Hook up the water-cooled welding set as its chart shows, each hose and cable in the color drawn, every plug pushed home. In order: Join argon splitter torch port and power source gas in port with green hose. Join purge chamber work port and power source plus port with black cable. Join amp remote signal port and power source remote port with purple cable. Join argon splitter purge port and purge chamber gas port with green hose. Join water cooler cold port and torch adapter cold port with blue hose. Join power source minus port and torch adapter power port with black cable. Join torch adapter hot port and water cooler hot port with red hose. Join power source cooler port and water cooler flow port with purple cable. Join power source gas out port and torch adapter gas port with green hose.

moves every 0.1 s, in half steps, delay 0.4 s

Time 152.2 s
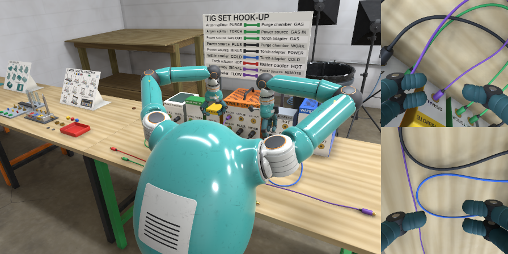C526 R572646509511599493553500585039t500471630i512527631m488527630e622592463 L514647574498599512401500484039t500528630i512473631m488473630e441591560

L393498527500464500500
L393498527500464503500
L396498526500464503500
L396498526500464500500
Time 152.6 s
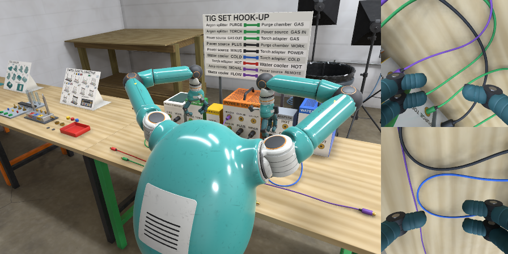C526 R572646509511599493553500585039t500471630i512527631m488527630e622592463 L490647579495599511409500458039t500528630i512473631m488473630e422592554

L393498527500464500500
L397498525500464500500
L411500521502470501500
L429500517502476501500
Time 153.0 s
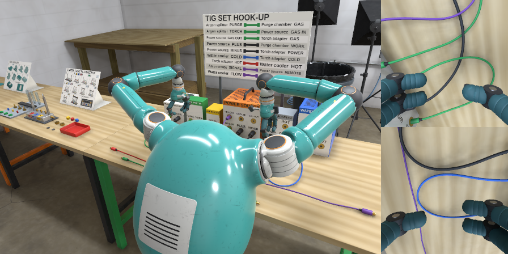C526 R572646509511599494553500585039t500471630i512527631m488527630e622592463 L467647585492599509424500435039t500528630i512473631m488473630e407594544

L461500510
L489500504499496502500
hold
hold
